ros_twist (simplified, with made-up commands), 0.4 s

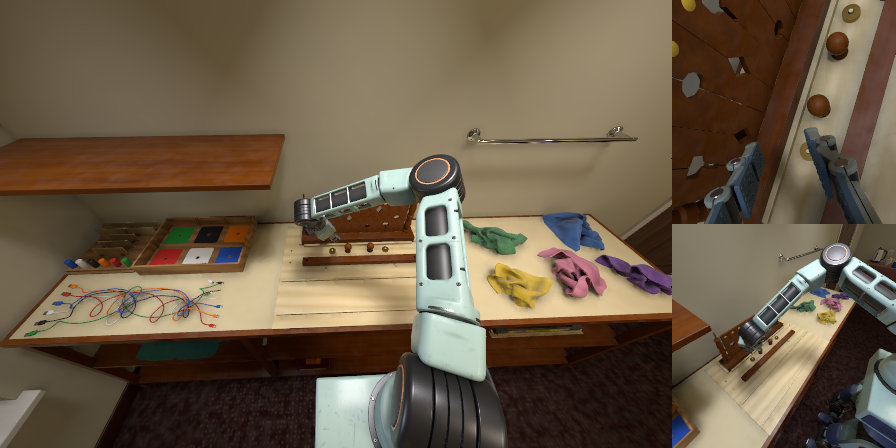R 617 120 151, 48 -28 -83, -80 -53 -28, 46. Base. Camera 1 131 814, 71 -3 -70, -4 -100 0

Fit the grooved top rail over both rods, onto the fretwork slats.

twist: {linear: {x: -0.077, y: -0.159, z: -0.063}, angular: {x: 0.67, y: 0.68, z: -0.71}}
gripper: {position: 0.046}
cmd_vel: {linear: {x: 0.000, y: 0.000}, angular: {z: 0.000}}
